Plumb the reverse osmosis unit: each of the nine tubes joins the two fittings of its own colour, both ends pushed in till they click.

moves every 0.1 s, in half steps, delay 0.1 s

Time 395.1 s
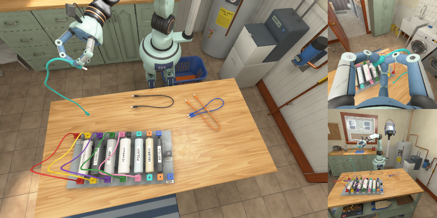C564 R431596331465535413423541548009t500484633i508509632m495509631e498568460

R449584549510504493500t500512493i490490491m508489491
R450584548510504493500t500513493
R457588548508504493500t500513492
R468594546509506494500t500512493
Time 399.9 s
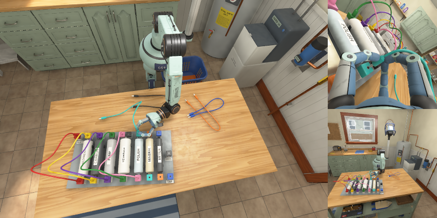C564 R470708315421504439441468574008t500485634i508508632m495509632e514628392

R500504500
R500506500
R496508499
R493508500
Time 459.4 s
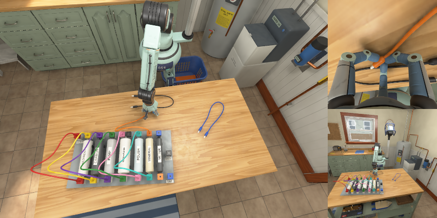C564 R488736359508599507430501571010t500484631i509508630m493508630e493603405

hold
hold
hold
R500502500
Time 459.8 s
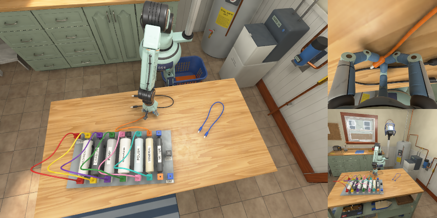C564 R488736359508599507430501571010t500484632i509509630m493508630e492603405

hold
hold
Rt500510495i491492493m507492494
hold
R500496500
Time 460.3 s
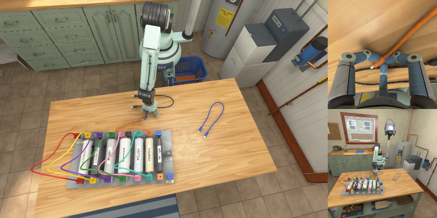C564 R488736359508599507430501571010t500484632i509509630m493508630e492603405

R500488500
R500480500
R500476500
R500470500
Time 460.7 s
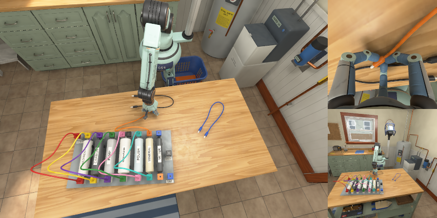C564 R488734359508599507430501571010t500484632i509509631m493508630e493602406

R500466500
R500476500
hold
hold
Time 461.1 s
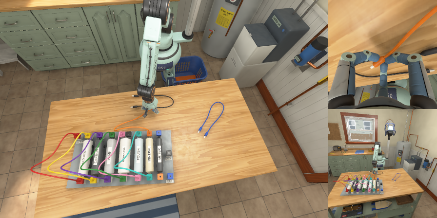C564 R488728359508599507430501571010t500484632i509509631m493508630e493598409

hold
R500480500502476504500
R501456498502450507500
R503436500504428511500
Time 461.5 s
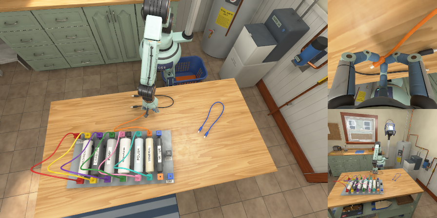C564 R488725359505599509421499562010t500484632i509509631m493508630e494597410

R500424500508414513500
R500416497511406516500t500511494i490491492m508492493
R498414496514406518500t500512493i488490491m509491491
R496416492519408521500t500514492i487489489m511490490
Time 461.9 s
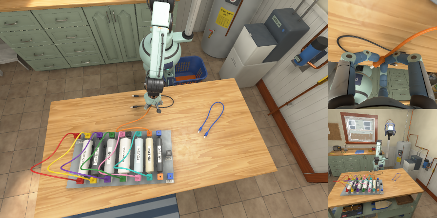C564 R487708359488598512401487502009t500485632i509509631m493508631e499590416

R494414491522408524500t500514491i486489488m512489488
R496414489525412526500
R497412490530412530500
R505412486533414532500
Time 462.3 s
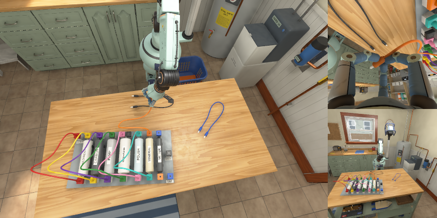C564 R485689357461592511426476437009t500485632i508509631m493508630e505585423

R516414482537418535500
R532422477540420537500
R546430472542424541500
R557442470545428543500
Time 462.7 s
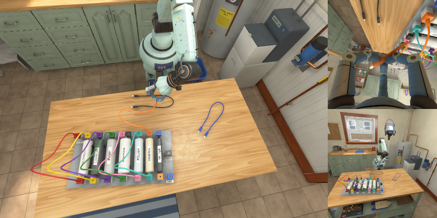C564 R489670352434575501484487402009t500485632i508509631m493508630e512583427

R567454467550430547500
R573464465554436552500
R569472467549446551500
R545486479531466533500
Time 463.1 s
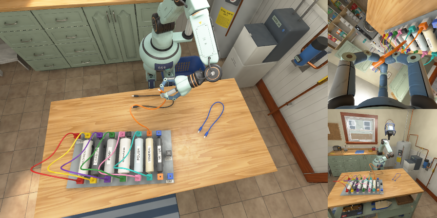C564 R505658344413546483533531411009t500485632i508509631m493508630e526588424

R515498494510488513500
Rt500513493i488489490m510490491
Rt500510494i491491492m507492493
hold
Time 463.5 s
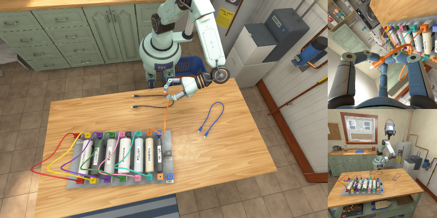C564 R507658343411542481536537415009t500485632i508509631m493508631e528589423

Rt500511494i491491492
hold
R500502500
hold
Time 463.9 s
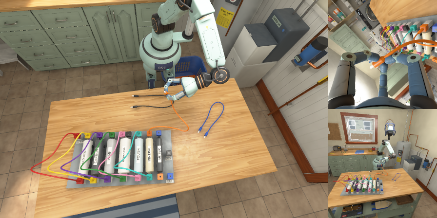C564 R507658343411542481536537414009t500485632i508509631m493508631e528589423

hold
hold
hold
R534486481521482528500
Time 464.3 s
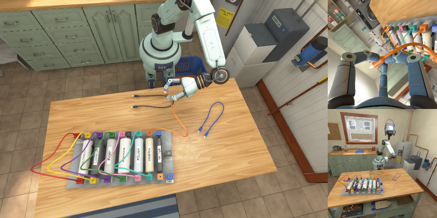C564 R507658343411542481536537414009t500485632i508509631m493508631e528589423

R568472456543464557500
R582468436549466568500t500512493i490490491m508491492
R574468428545476571500t500513492i489489490m510490491
R555472422544478568500t500514491i487489488m511490489
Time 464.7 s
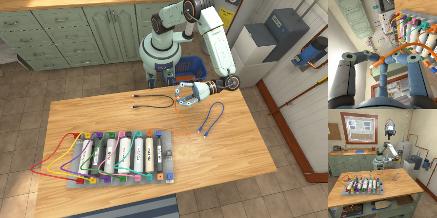C564 R522651331405508469526576440009t500485632i508509631m493508631e539603414

R542476417547478567500t500515490i486488487m512489488
R529478410549480561500t500515491
R518482401551480555500
R507484396551480552500
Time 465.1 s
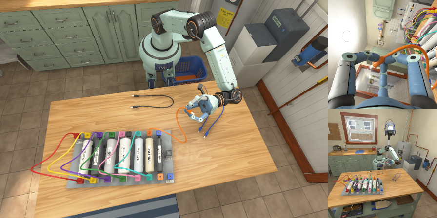C564 R529646314412482455497595469009t500485632i508509631m493508631e543614408

R499488397551482552500
R493490398552482554500
R492490397554482552500
R490492396554482552500
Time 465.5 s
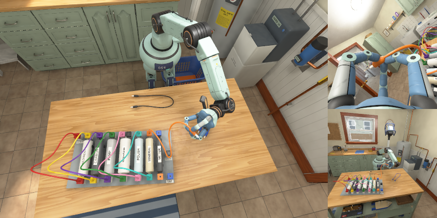C564 R529643292428472436461592503009t500485632i508509631m493508631e539621402

R490502396554480552500
R487526403552480551500
R485550416552480551500
R483576445554482552500
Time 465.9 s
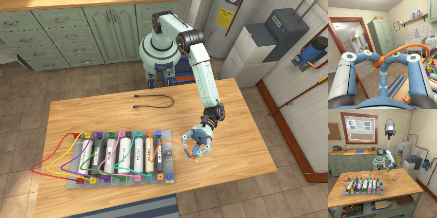C564 R528646270448476418429565526009t500485632i508509631m493508631e533626397

R483592475554482552500
R484600498554482552500
R484592511549482548500
R492558511530488530500
